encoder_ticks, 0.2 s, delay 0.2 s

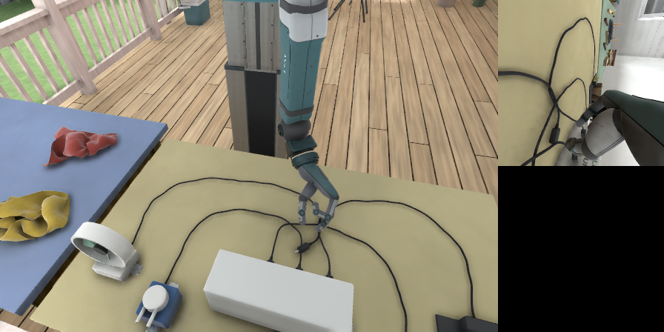R joints -33 90 90 -58 -65, 543 284 61, 75 -16 -64, 18 98 -4, 13, tips 15 27 124, 15 67 125, 6 43 74. Torso joints 898. Camera 936 268 646, -66 -22 -72, -27 96 -5
1673,3071,3072,1391,1305,13,15,27,124,15,67,125,6,43,74,898

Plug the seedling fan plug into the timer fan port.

1671,3118,3018,1398,1306,18,15,23,124,15,70,125,6,43,74,898
